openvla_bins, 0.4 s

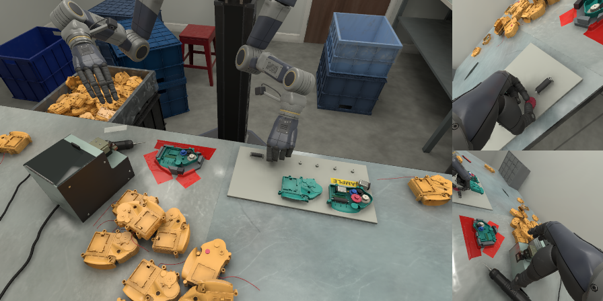R -328 -160 746, 18 87 47, 51 32 -80, 96, tips 15 -12 123, 21 106 124, 4 106 125, -13 107 122, -28 104 102. L 144 22 824, -1 71 71, 39 -65 65, 0, tips 18 -35 106, 19 -55 108, 7 -43 68, -10 -41 60, -21 -41 54. Base. Camera 611, 0 -70 -71

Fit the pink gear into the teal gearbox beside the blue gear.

128 128 128 128 128 128 255 128 128 128 128 128 128 128 128 128 128 128 128 128 128 128 106 108 107 128 132 132 1 128 129 128 128 127 128 128 128 128 128 128 128 128 128 128 128 128 128
